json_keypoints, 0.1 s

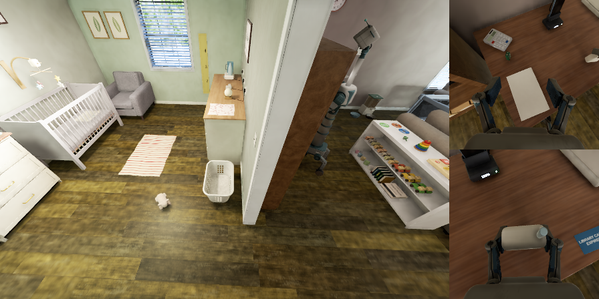R 716 -202 88, 71 10 -70, 12 -99 -2, 61. L 528 154 240, 71 0 -71, 1 -100 1, 85. Base. Camera 187 2299 1233, 39 -61 -69, -84 -55 1
{"right": {"points": [631.8, -214.4, 172.3, 711.6, -162.4, 88.9, 721.3, -242.6, 87.3]}, "left": {"points": [443.3, 154.2, 325.3, 528.5, 101.9, 240.8, 527.8, 206.7, 240.2]}, "base": [0.0, 0.0, 0.000]}

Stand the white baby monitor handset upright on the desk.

{"right": {"points": [630.7, -213.7, 158.4, 711.4, -169.1, 74.9, 719.4, -234.6, 73.6]}, "left": {"points": [443.3, 154.4, 325.3, 528.5, 102.0, 240.8, 527.9, 206.8, 240.1]}, "base": [0.0, 0.1, 0.000]}
